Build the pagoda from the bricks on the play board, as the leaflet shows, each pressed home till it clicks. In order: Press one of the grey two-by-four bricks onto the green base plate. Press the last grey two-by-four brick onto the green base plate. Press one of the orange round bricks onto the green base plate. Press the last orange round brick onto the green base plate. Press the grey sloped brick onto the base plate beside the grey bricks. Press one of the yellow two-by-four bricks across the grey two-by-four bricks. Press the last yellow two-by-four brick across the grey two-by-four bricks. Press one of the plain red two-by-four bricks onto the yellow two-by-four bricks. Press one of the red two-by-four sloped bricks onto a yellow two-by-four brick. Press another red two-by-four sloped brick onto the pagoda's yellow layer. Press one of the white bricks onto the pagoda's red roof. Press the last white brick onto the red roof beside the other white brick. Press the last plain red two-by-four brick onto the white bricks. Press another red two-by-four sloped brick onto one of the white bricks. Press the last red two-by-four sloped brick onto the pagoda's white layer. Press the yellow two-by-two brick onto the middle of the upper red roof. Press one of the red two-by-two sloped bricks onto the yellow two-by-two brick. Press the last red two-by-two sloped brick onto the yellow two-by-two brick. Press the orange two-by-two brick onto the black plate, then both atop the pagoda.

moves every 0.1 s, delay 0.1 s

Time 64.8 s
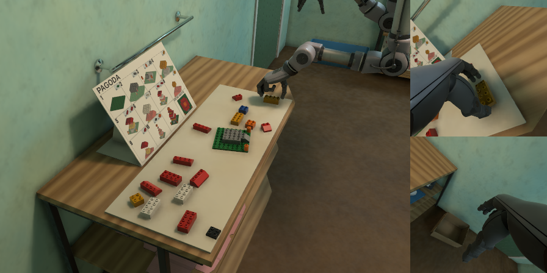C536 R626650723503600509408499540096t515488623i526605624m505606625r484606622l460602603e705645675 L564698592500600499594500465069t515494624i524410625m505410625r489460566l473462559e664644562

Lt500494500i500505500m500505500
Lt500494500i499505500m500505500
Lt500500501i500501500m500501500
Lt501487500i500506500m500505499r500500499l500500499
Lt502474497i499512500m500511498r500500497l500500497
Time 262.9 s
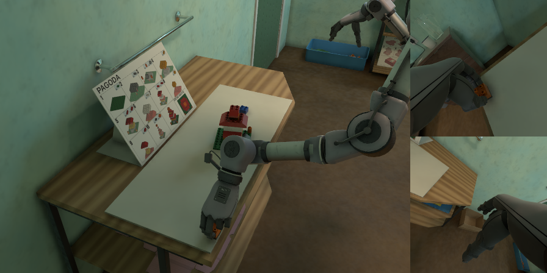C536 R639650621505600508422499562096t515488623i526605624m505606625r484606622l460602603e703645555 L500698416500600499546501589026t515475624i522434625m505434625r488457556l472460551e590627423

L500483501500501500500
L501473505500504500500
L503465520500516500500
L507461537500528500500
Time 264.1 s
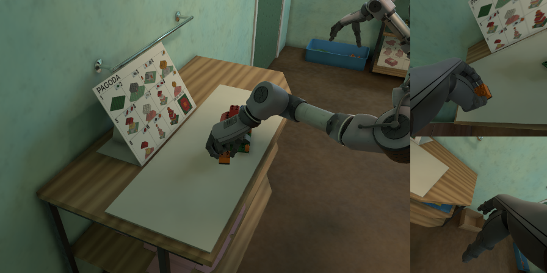C536 R639650621506600508422499562096t515488623i526605624m505606625r484606622l460602603e703645555 L509668462499600499599501486026t515475624i522434625m505434625r488457556l472460551e595612402

L511484559501545500500
L511484559501545500500
L510484559501545499500
L509483560501545499500
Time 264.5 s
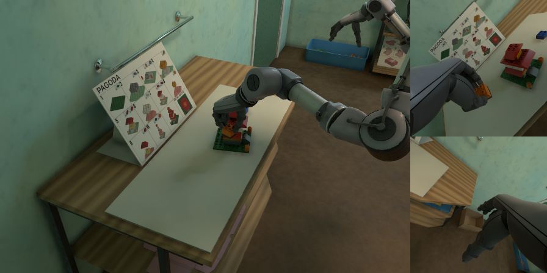C536 R639650621506600508422499562096t515488623i526605624m505606625r484606622l460602603e703645554 L514662486499600500572501430026t515475624i522434625m505434625r488457556l472460551e591618410

L509484559501544500500
L510485558501544500500
L510492554501541499500
L508500546501534499500
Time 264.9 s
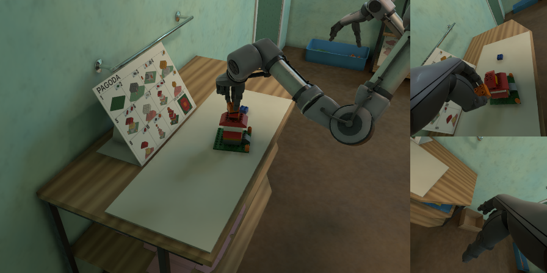C536 R639650621506599508422499562096t515488623i526605624m505606625r484606622l460602603e703645554 L518656510499600501517501401026t515475624i522434625m505434625r488457556l472460551e583628434

L506507534501525499500
L505509523500517500500
L502506511500509500500
L501502504
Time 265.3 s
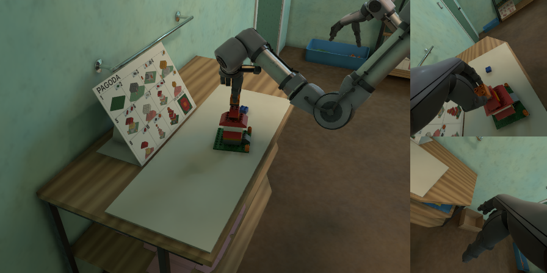C536 R639650621506600508422499562096t515488623i526605624m505606625r484606622l460602603e703645554 L520659522500600502484502401026t515475624i522434625m505434625r488457556l472460551e579631456

hold
hold
hold
hold
hold
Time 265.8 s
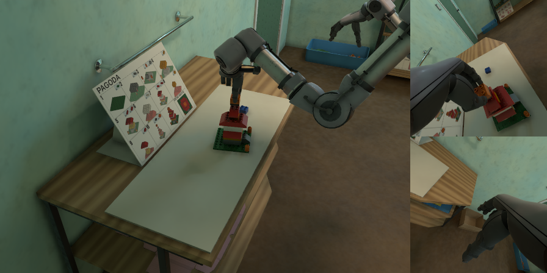C536 R639650621505600508422499562096t515488623i526605624m505606625r484606622l460602603e703645555 L520659523500600502483502401026t515475624i522434625m505434625r488457556l472460551e579631458

hold
hold
L500500499
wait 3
L499502500499500501500
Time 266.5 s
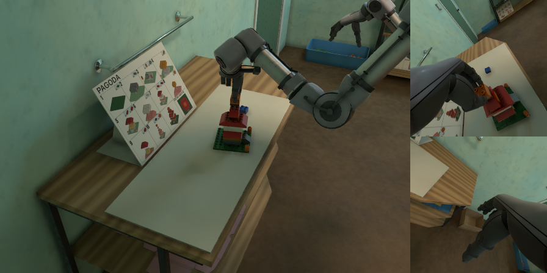C536 R639650621505600508422499562096t515488623i526605624m505606625r484606622l460602603e703645555 L520659522500600502483502401026t515475624i522434625m505434625r488457556l472460551e579631457

L499505499499499501500
L500507500
L500507500
L500505500
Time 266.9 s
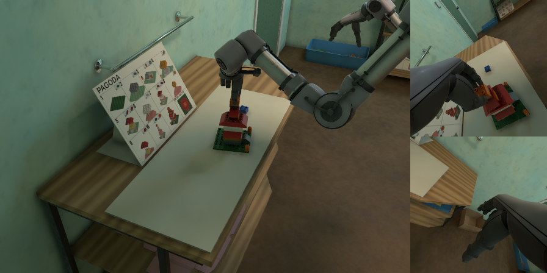C536 R639650621505600508422499562096t515488623i526605624m505606625r484606622l460602603e703645555 L520661522500600501484501401026t515475624i522434625m505434625r488457556l472460551e580632458

L500504500
L500503500
L500503500
hold
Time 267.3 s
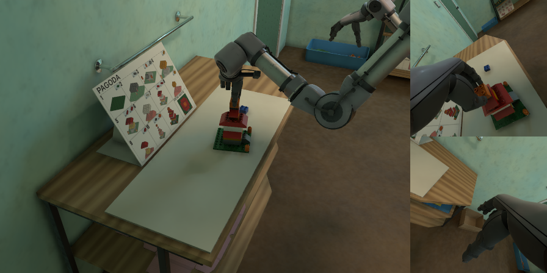C536 R639650621505600508422499562096t515488623i526605624m505606625r484606622l460602603e703645555 L520662522499600501484501401026t515475624i522434625m505434625r488457556l472460551e580632458

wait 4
L500500500
L500499500
L500499501499500500500
hold
L501501501t502469489
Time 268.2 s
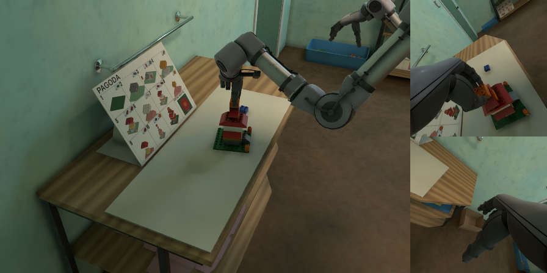C536 R639650621505600508422499562096t515488623i526605624m505606625r484606622l460602603e703645555 L520662522499600500484500401026t515475624i522434625m505434625r488457556l472460551e580632458

L501502500
hold
hold
L500501500
hold
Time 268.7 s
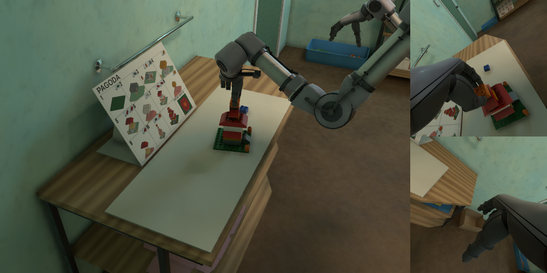C536 R639650621505600508422499562096t515488623i526605624m505606625r484606622l460602603e703645555 L520663523499600500484500401026t515475624i522434625m505434625r488457556l472460551e580632459

hold
L500503499500499501500
L501505499501499501500
L501506499
L501508499
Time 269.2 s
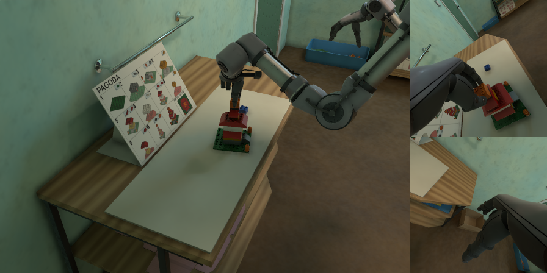C536 R639650621505600508422499562096t515488623i526605624m505606625r484606622l460602603e703645555 L520663522498600501485501401026t514475624i522434625m505434625r488457556l472460551e581632458

L502509499499500499500
L502508498
hold
hold
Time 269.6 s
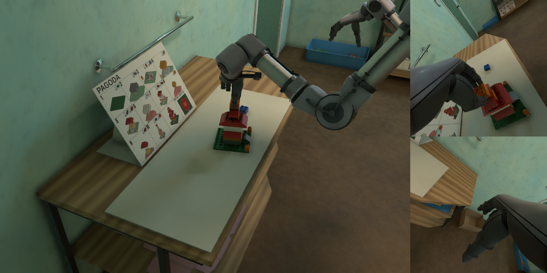C536 R639650621505600508422499562096t515488623i526605624m505606625r484606622l460602603e703645555 L520664522499600501485501401025t514475624i522434625m505434625r488457556l472460551e581633458

hold
L501505499t502484496i499508498m500507498
L501503499t500501500i500501500m500501500
L500502499500500500500i500499500m500499500
L500501499
L500500499t500500499i500499500m500499500
L499498500t500501500i500499500m500499500
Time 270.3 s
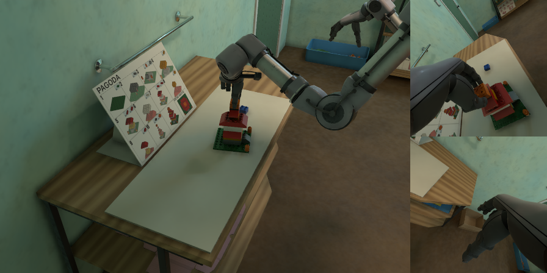C536 R639650621505600508422499562096t515488623i526605624m505606625r484606622l460602603e703645555 L520664522499600501485501401030t514477624i522432625m505432625r488457556l472460551e581633458

L499496500t500505500i500496500m500496500
L500492500t500507501i501491500m500491500r500502505l500502504
L500483500t500508500i501490500m500490500r500501505l501503505
L501473500t501506500i501492500m500492500r500501505l501502506
